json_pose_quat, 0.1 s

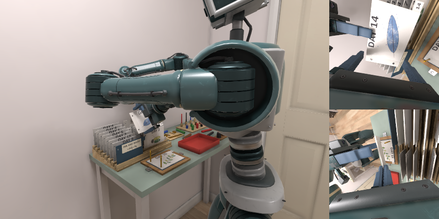R 426 -233 237, -52 24 -82, 74 -35 -58, 2. L 403 -161 206, 74 -35 -57, -51 25 -82, 110. Base. Camera 62 627 452, 27 -93 -23, -96 -28 -1
{"right": {"position": [0.426, -0.233, 0.237], "rotation": [0.254, -0.807, -0.508, 0.163], "gripper": 0.002}, "left": {"position": [0.403, -0.161, 0.206], "rotation": [0.250, -0.474, 0.748, -0.391], "gripper": 0.110}, "base": [0.000, 0.000, 0.000]}

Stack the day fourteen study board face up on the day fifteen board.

{"right": {"position": [0.427, -0.233, 0.237], "gripper": 0.000}, "left": {"position": [0.414, -0.162, 0.198], "rotation": [0.246, -0.476, 0.751, -0.386]}}
